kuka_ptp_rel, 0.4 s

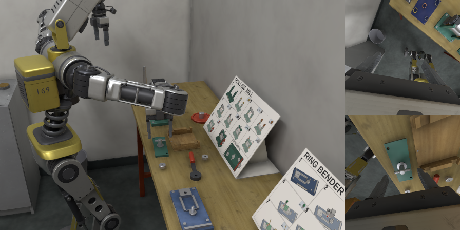R joints 79 46 -99 117 -103 93 9, 344 -203 63, -11 -22 -97, 90 -43 0, 78. L joints 126 74 -95 112 -69 113 -138, 339 342 342, 0 0 -100, 0 -100 0, 110. Torso joints 439. Base. Camera -307 -1277 815, 49 74 -46, 83 -55 1

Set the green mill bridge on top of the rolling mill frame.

R: PTP_REL {A1 -3.85, A2 -1.47, A3 -2.06, A4 -3.28, A5 -4.25, A6 -3.52, A7 -0.49}
